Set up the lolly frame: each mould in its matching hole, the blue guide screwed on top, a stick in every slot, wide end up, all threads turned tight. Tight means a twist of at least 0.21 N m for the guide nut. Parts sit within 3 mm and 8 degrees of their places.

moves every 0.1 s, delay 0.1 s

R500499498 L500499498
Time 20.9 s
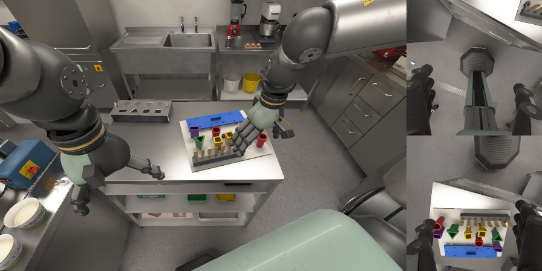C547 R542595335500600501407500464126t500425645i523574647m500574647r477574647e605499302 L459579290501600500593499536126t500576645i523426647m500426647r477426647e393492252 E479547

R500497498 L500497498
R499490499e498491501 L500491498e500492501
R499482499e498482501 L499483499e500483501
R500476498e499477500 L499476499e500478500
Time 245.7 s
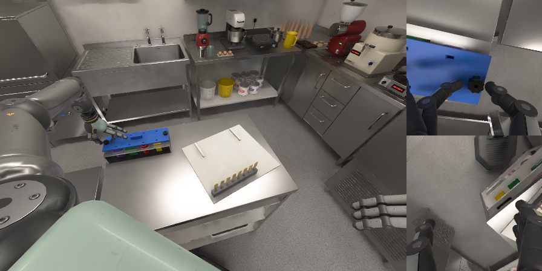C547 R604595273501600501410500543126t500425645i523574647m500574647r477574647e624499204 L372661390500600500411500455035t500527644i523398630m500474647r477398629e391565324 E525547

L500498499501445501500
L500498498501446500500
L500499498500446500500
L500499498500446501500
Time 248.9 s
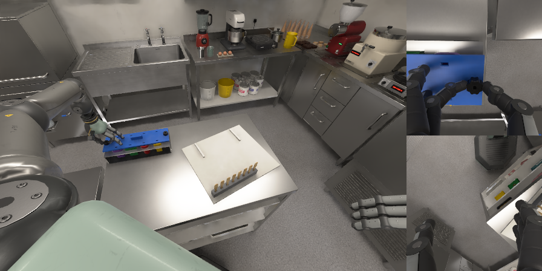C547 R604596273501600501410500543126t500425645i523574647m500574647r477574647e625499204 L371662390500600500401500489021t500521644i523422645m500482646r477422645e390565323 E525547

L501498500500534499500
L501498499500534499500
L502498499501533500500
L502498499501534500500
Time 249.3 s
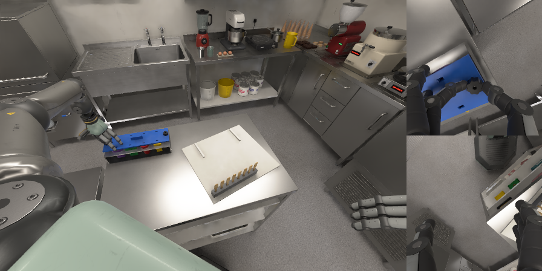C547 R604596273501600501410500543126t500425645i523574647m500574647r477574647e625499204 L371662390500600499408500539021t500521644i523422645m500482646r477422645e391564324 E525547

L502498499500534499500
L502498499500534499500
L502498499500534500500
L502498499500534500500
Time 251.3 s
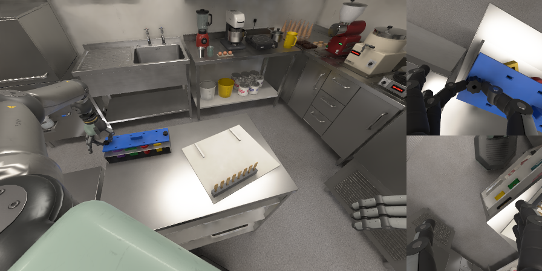C547 R604596273501600501410500543126t500425645i523574647m500574647r477574647e625499204 L371661390500600500581500558020t500520644i523422645m500482646r477422645e390560324 E525547

hold
L501498499500502500500
L501498499500510500500
L501499498500518500500
L500498498501522500500t500488495i500501501m500521491r500501500
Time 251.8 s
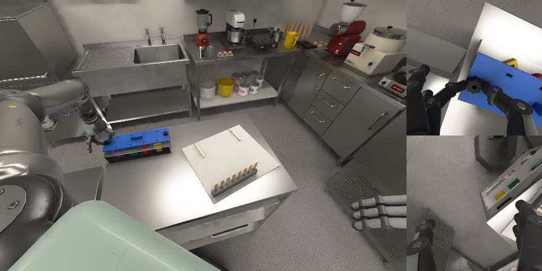C547 R604596273501600501410500543126t500425645i523574647m500574647r477574647e625499204 L371661390500600499587501549020t500520644i523422645m500482646r477422645e391559324 E525547

L500498498501521499500t500486495m500523490
L500499499500514500500t500484494m500526488
Lt500482492m500529486
L501498498r500499500
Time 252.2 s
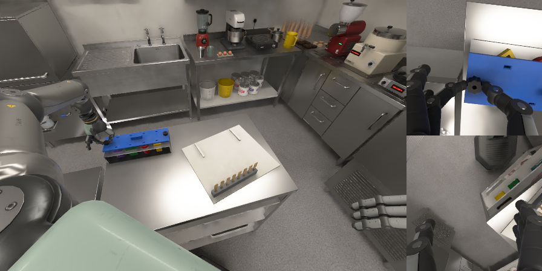C547 R604596273501600501410500543126t500425645i523574647m500574647r477574647e625499204 L371661390499600500596501527020t500520644i523423646m500482646r477423645e390559324 E525547

Li500499499
hold
hold
L501498498500509499500
L501499498500516499500
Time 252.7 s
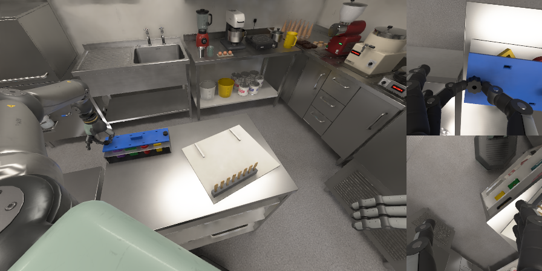C547 R604596273501600501410500543126t500425645i523574647m500574647r477574647e625499204 L371661390499600500596501528020t500520644i523422645m500482646r477422645e390559324 E525547

L501499498500512500500
hold
L501498498501502500500
hold
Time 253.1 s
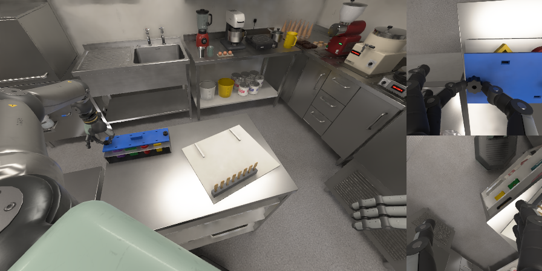C547 R604596273501600501410500543126t500425645i523574647m500574647r477574647e625499204 L371661390500600499599500514020t500520644i523422645m500482646r477422645e391559324 E525547

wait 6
Lt500491497m500515494
Lt500499500m500501500
Lt500501500m500499500
hold
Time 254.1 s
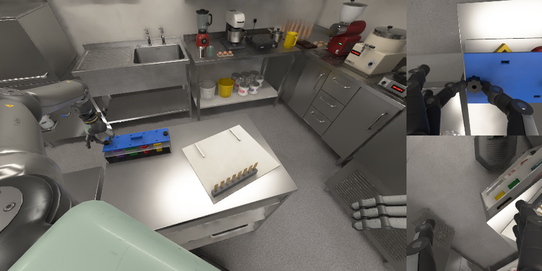C547 R604596273501600501410500543126t500425645i523574647m500574647r477574647e625499204 L371661390500600500599500513022t500521644i523422645m500481646r477422645e390558324 E525547

Lt500501500
L501499499t500501500m500500499
Lt500502500m500499500
Lt500503500
Lt500502500m500499500
Lt500500499
L501493498
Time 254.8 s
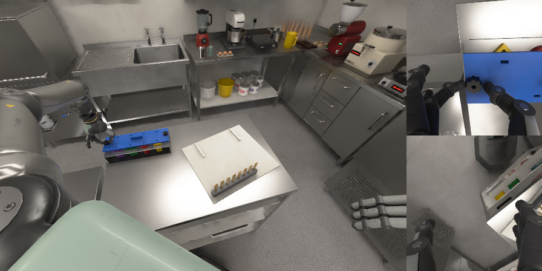C547 R604596273501600501410500543126t500425645i523574647m500574647r477574647e625499204 L371661390500600500599500512028t500524644i523422645m500478646r477422645e390558324 E525547

L502483497t500499500
L512478493500496500500t500499501i500475484m500503500r500475484
L527479487499490500500t500498501m500499500
L542483481499484500500t500497501
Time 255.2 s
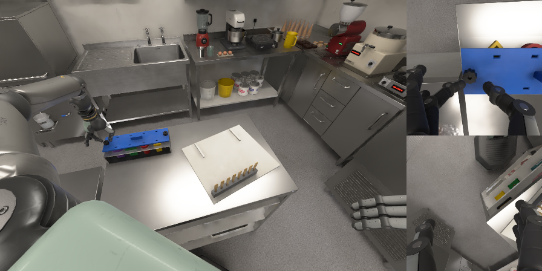C547 R604596273501600501410500543126t500425645i523574647m500574647r477574647e625499204 L377654388500600500598500519026t500523644i523405635m500479646r477405635e385555319 E525547

L553490477499480500500t500496501
L557496474499478500500t500499499i500498498m500504499r500498498
L559499474499477500500t500493497i500503503m500515496r500502501
L560500474499477500500t500498500i500499500m500502501r500500499
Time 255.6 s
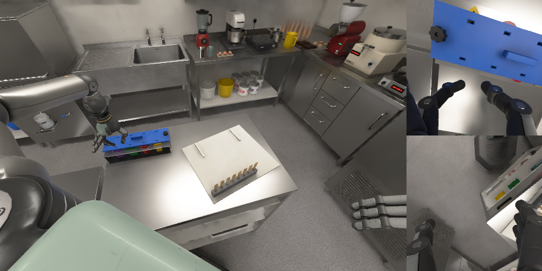C547 R604596273501600501410500543126t500425645i523574647m500574647r477574647e625499204 L398651379500600499589500546023t500520645i523398629m500479646r477398630e380554314 E525547

L560500475499477500500t500499501m500501501
L559499475499477500500t500497500i500500499m500504500r500497497e508498511
L559499474499476500500t500489496i500503503m500518493r500499499e511496514
L560499475499476499500t500501501i500498498m500500501r500495496
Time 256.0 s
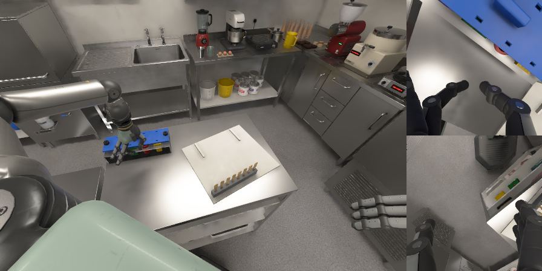C547 R604596273501600501410500543126t500425645i523574647m500574647r477574647e625499204 L424652369500600498568501573014t500517644i523399631m500485645r477402633e381554315 E525547

L558499475499477500500t500503501m500494502
L558499474499477500500i500497497r500493494
L558499475499477500500r500496497
L558499475498477500500
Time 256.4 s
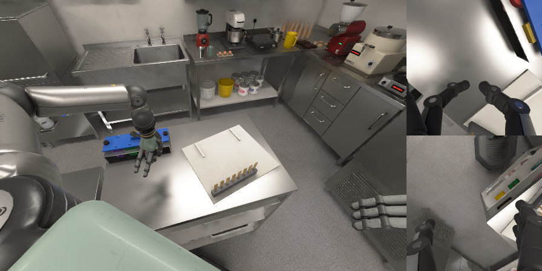C547 R604596273501600501410500543126t500425645i523574647m500574647r477574647e624499204 L450652358501600497539502592015t500517644i523398629m500484646r477398630e389554324 E525547

L559499476499477500500e539501529
L559500475499477500500e543500528
L559499476499477500500e548496527
L558499475499477500500e552497525
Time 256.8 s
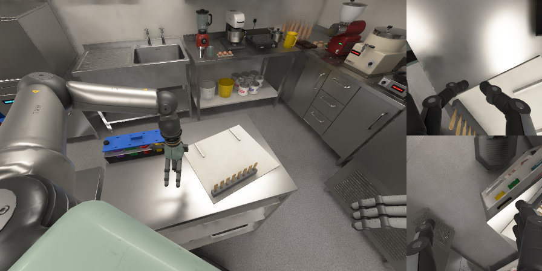C547 R604596273501600501410500543126t500425645i523574647m500574647r477574647e624499204 L480652346502600495501504600017t500518645i523398629m500483646r477397629e410554338 E525547

L558499476499477500500e555496522
Re500501501 L556500475499477501500e557496517
L553499478499479501500e556499513
L547499480499481500500
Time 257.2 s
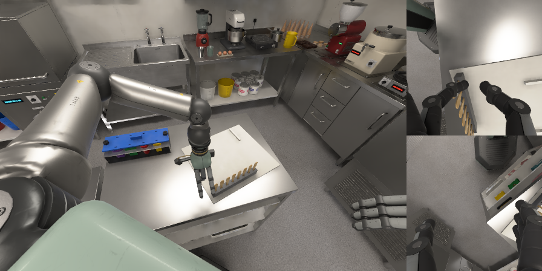C547 R604595273500600501410500543126t500425645i523574647m500574647r477574647e624499204 L504651336503600495468506595017t500518645i523398629m500483646r477397629e435552346 E525547

L538500483499485500500
L526501488499489500500
L515503493500493499500
L506503496500497499500
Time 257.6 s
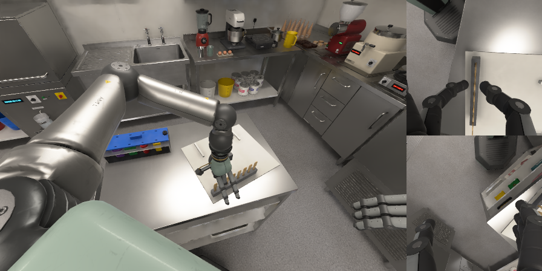C547 R603595273500600501410500543126t500425645i523574647m500574647r477574647e623499203 L516651331503600494452507588017t500518645i523398629m500483646r477397629e446554347 E525547

L501502498
L499500499500500500500
hold
hold
hold
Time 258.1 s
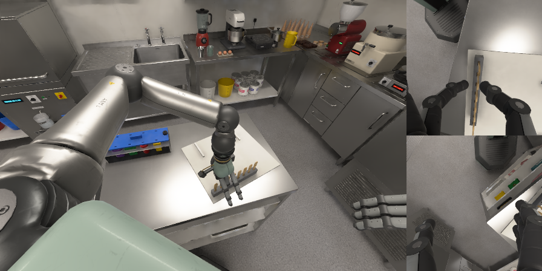C547 R604595273500600501410500543126t500425645i523574647m500574647r477574647e624499203 L518652330503600494451507587017t500518645i523398629m500483646r477397629e448555347 E525547

hold
L497500501
hold
L497500500
hold
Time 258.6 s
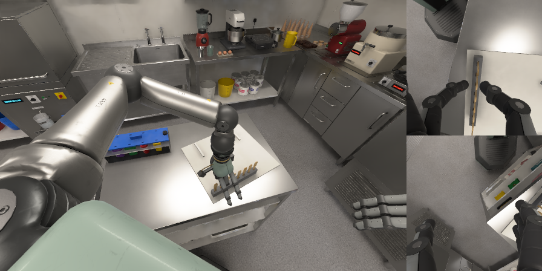C547 R604595273500600501410500543126t500425645i523574647m500574647r477574647e624499203 L517652331503600494451507587017t500518645i523398629m500483646r477397629e447555347 E525547

L499500499
hold
L497503499
L493510498500499500500
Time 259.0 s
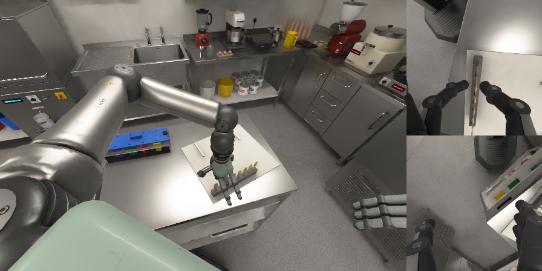C547 R604595273500600501410500543126t500425645i523574647m500574647r477574647e624499203 L517653331503600494451507587017t500518645i523398629m500483646r477397629e447555347 E525547

L492516497t500498500m500502500
L494520497i500501501m500504499r500501501
L496519498t500499500i500499500m500501500r500501500
L498515499500500499500m500501500
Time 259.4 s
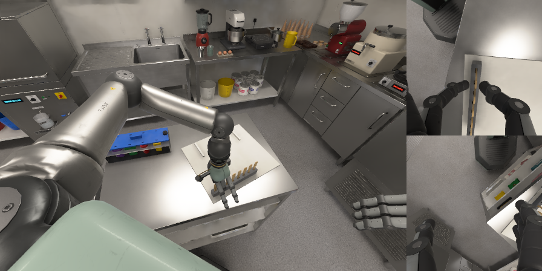C547 R604595273500600501410500543126t500425645i523574647m500574647r477574647e624499203 L515660330503600494450507586014t500517645i523398629m500485646r477397629e446559347 E525547

L499508499t500496499i500502502m500505499r500502502
Lt500500501i500501501m500500501r500499499
Lt500497499i500501500m500505498r500500501
Lt500500501i500499499m500499501r500499499
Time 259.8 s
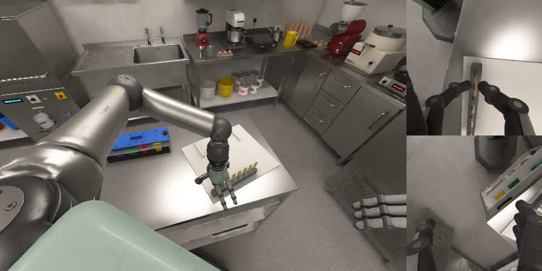C547 R604595273500600501410500543126t500425645i523574647m500574647r477574647e624499203 L515663330504600494450507586011t500515645i523399630m500487646r477398630e446562347 E525547

Lt500497500m500503500
Lt500496500m500502501
L499500500t500496500m500504500
Lt500496500m500504500
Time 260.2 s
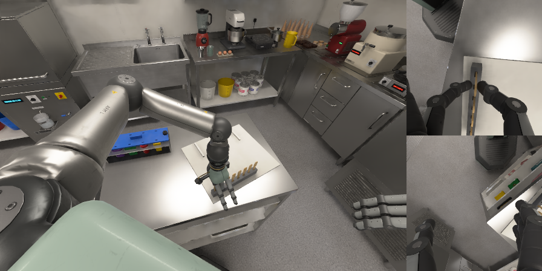C547 R604595273500600501410500543126t500425645i523574647m500574647r477574647e624499203 L515663330504600494450507586006t500513645i523398629m500489646r477398629e446562347 E525547

Lt500496500m500504500
L499499499t500496500m500504500
Lt500499500m500501500
Lt500497498i500502502m500506497r500502502
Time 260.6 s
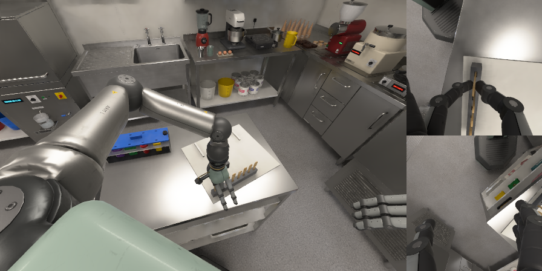C547 R604595273500600501410500543126t500425645i523574647m500574647r477574647e624499203 L515663330504600494450507586000t500510645i523398629m500492647r477398629e446562347 E525547

Lt500494496i500505505m500511494r500505505
Lt500493496i500506505m500512494r500506505
Lt500492497i500507505m500512495r500506505
Li500506505m500511495r500506505
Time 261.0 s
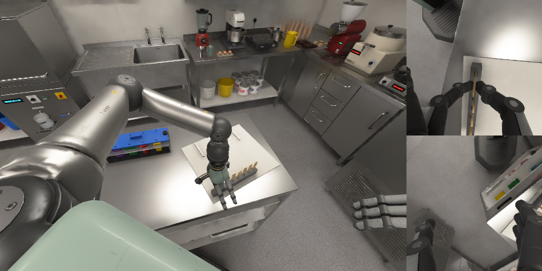C547 R604595273500600501410500543126t500425645i523574647m500574647r477574647e624499203 L515664330504600494450507586000t500509644i523402634m500493646r477402633e446562347 E525547

Li500507505r500506505
Lt500493497i500507504r500507505
L499498499i500506504
L499491499i500506504
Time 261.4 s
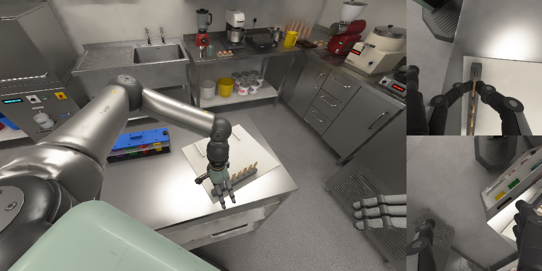C547 R604595273500600501410500543126t500425645i523574647m500574647r477574647e624499203 L515663330504600494450507586000t500509644i523411639m500493646r477409639e446562347 E525547

L499483500i500507504r500503502
L499476500i500505503r500504502
L498471500e497481501
Re499498503 L492466503i500502501e494469501
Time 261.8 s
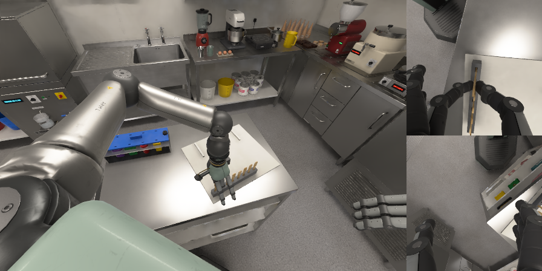C547 R604595273500600501410500543126t500425645i523574647m500574647r477574647e624499203 L515655330504600494450507586000t500509644i523417643m500493646r477414642e445559347 E525547

L484465507r500503502e484464499
L470470514499502500500i500501500r500504502e471464495
L457477521499503501500i500501500e460473492
L449486525500503500500e453488488
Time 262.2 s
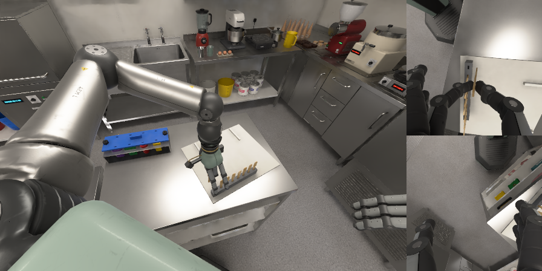C547 R603595273500600501410500543126t500425645i523574647m500574647r477574647e623499203 L505642335504600494452508587000t500509644i523419644m500493646r477418644e436544346 E525547

L444493529500503500500i500503501r500502501e448497485
L443498529499504500500e451501483
L443499530500504500500e456502481
L443500529500503500500
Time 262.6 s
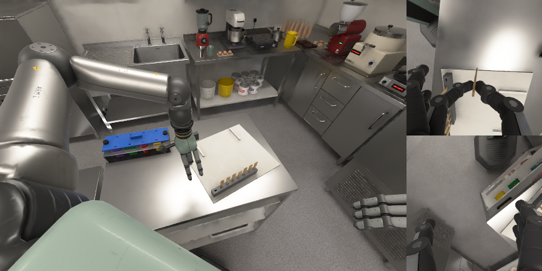C547 R604595273500600501410500543126t500425645i523574647m500574647r477574647e624499203 L482639348504600493457508590000t500509644i523421645m500493646r477420645e414541339 E525547

L443500529500503501500
L443499529500504501500
L444499529500504500500
L444499529501503500500e480502484
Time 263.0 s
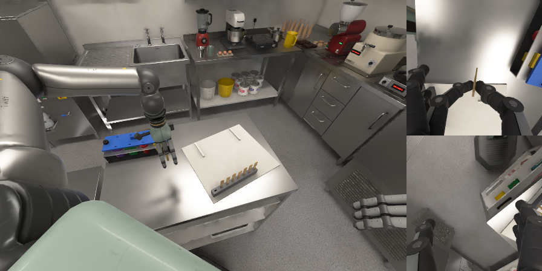C547 R604595273500600501410500543126t500425645i523574647m500574647r477574647e624499203 L456639362504600492462508592000t500509644i523421645m500493646r477420645e397543330 E525547

L444500529501503501500
L444499530501504501500
L444499530500504500500
L445499529500504500500
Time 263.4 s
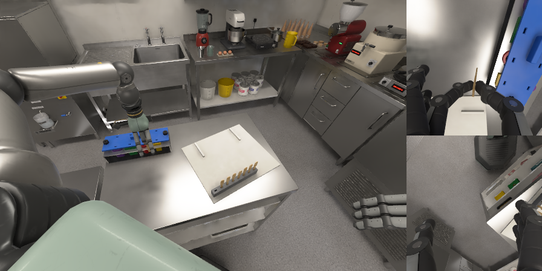C547 R604595273501600501410500543126t500425645i523574647m500574647r477574647e624499203 L428639377504600493467508594000t500509644i523422645m500493646r477420645e389545323 E525547

L443500530501503501500
L445500529501503501500
L445499529500504501500
L449499528501504501500
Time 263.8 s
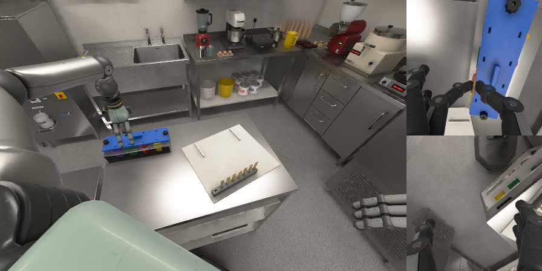C547 R604595273501600501410500543126t500425645i523574647m500574647r477574647e624499203 L403640390503600492472509596000t500509644i523422645m500493646r477420645e392546326 E525547

L453499526501503500500
L459500521e536507526
L468500517501502501500e540514526
L478501513e535518520
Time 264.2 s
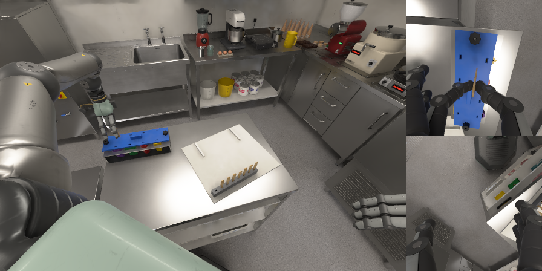C547 R604595273501600501410500543126t500425645i523574647m500574647r477574647e624499203 L384640399503600492476508597000t500509644i523422645m500493646r477420645e406550336 E525547

L488502507e524517513
L495500502e513511506
L498499499
hold
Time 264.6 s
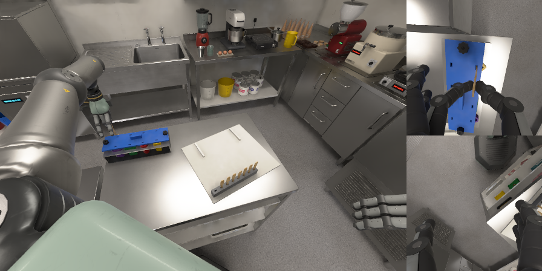C547 R604595273501600501410500543126t500425645i523574647m500574647r477574647e624499203 L381641402502600493477508597000t500509644i523422645m500493646r477420645e412554339 E525547

hold
hold
hold
L502498498
L504498497
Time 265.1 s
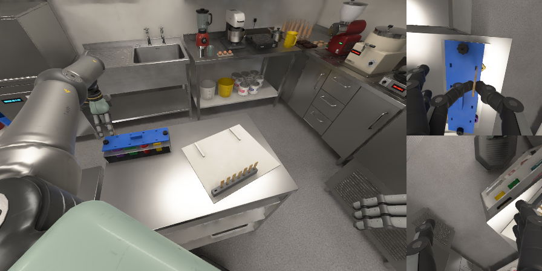C547 R604595273501600501410500543126t500425645i523574647m500574647r477574647e624499203 L381641402502600493477508597000t500509644i523422645m500493646r477420645e412554339 E525547

hold
hold
L501498497
hold
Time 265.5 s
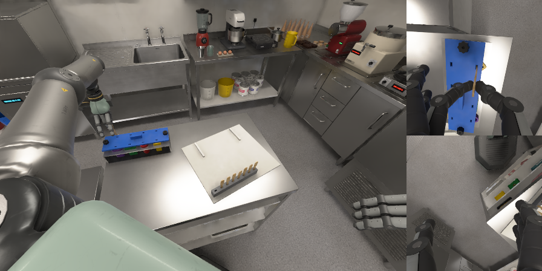C547 R604595273501600501410500543126t500425645i523574647m500574647r477574647e624499203 L381641402502600493477508597000t500509644i523422645m500493646r477420645e412554339 E525547

hold
L501502497500501500500
L501505497499502500500
L501506497
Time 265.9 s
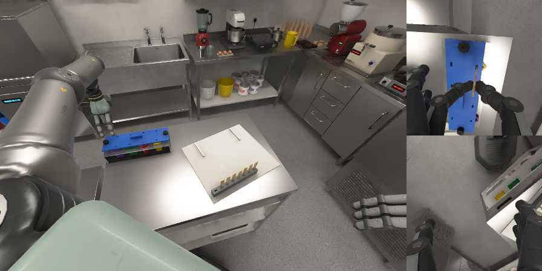C547 R604595273501600501410500543126t500425645i523574647m500574647r477574647e624499203 L382641402502600493477508597000t500509644i523422645m500493646r477420645e412554339 E525547

L501507498500500500500
L501510498
L500513498
L500520498
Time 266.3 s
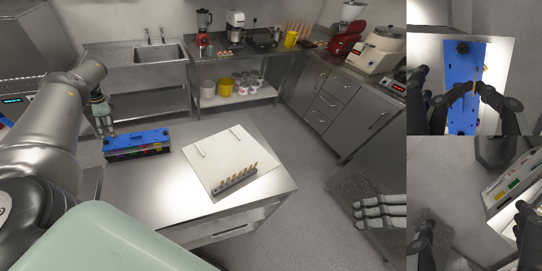C547 R604595273501600501410500543126t500425645i523574647m500574647r477574647e624499203 L382646402502600492478509597000t500509644i523422645m500493646r477420645e413558339 E525547

L500526498
L501524498
L501516498
L501508498
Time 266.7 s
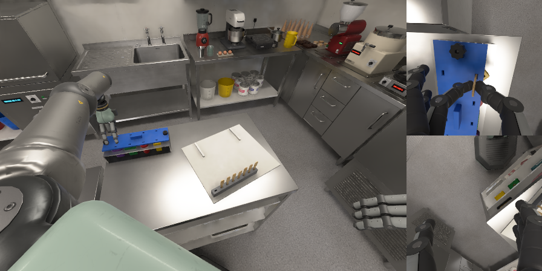C547 R604595273501600501410500543126t500425645i523574647m500574647r477574647e624499203 L382656401502600491478509597000t500509644i523422645m500493646r477420645e415564339 E525547

hold
hold
hold
hold
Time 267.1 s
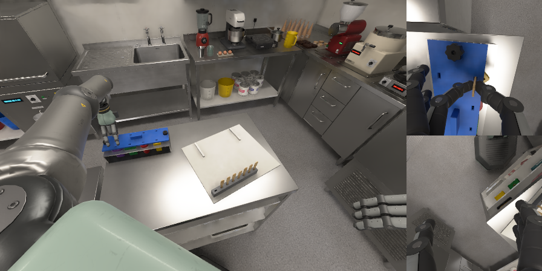C547 R604595273501600501410500543126t500425645i523574647m500574647r477574647e624499203 L382658402502600492478509597000t500509644i523422645m500493646r477420645e415566339 E525547

hold
hold
L500498498
hold
hold
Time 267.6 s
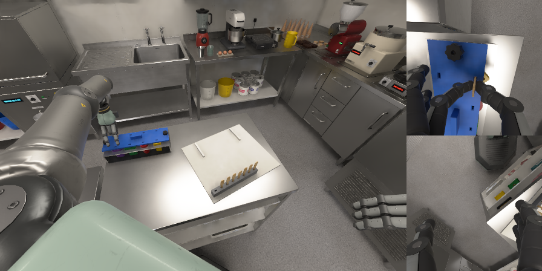C547 R604595273501600501410500543126t500425645i523574647m500574647r477574647e624499203 L382658402502600492478509597000t500509644i523422645m500493646r477420645e415566339 E525547

Lt500494497m500509496
Lt500497499m500504498
Lt500501500m500499500
hold
Lt500501500
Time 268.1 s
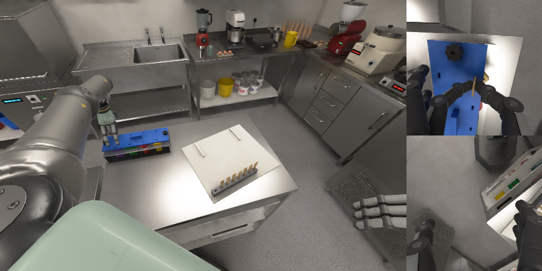C547 R604595273501600501410500543126t500425645i523574647m500574647r477574647e624499203 L381658402502600492478509597000t500509644i523422645m500492646r477420645e415566339 E525547

Lt500501500m500500499
Lt500503500m500498500
Lt500507500i500494497m500493500r500495497
Li500487493r500487492
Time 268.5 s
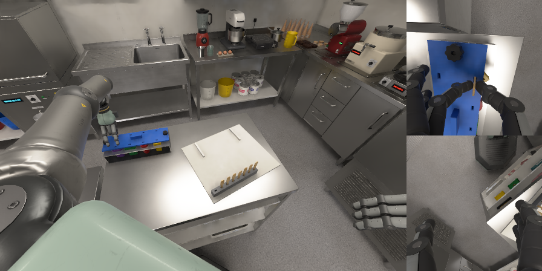C547 R604595273501600501410500543126t500425645i523574647m500574647r477574647e624499203 L381658402502600492478509597002t500511645i523422645m500491646r477420645e415566339 E525547

Lt500504500i500486492r500486492
Lt500502500i500487491r500485490
L501490498i500488491r500488491
L501479497i500491493r500494495
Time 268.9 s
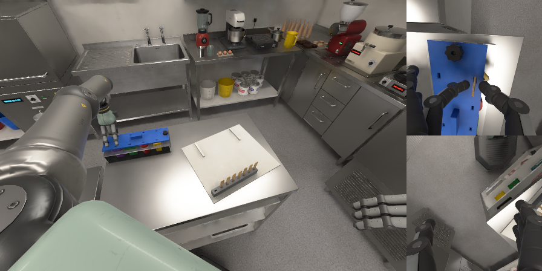C547 R604595273501600501410500543126t500425645i523574647m500574647r477574647e624499203 L381658402502600492478509597014t500517645i523408637m500485646r477406636e415566339 E525547

L507471494500499500500i500493495r500493494
L515469490t500502500m500499500r500496496
L525476485500499500500i500498498r500496496
L532485481r500498498
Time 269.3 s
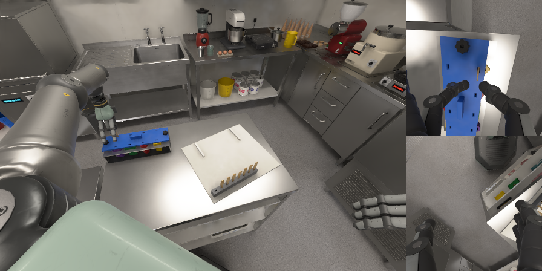C547 R604595273501600501410500543126t500425645i523574647m500574647r477574647e624499203 L384648400502600492477508597015t500517645i523398630m500484646r477399631e409555337 E525547

L537489480500498500500
L546493477499497500500
L554497474499497500500
L557499472500497500500
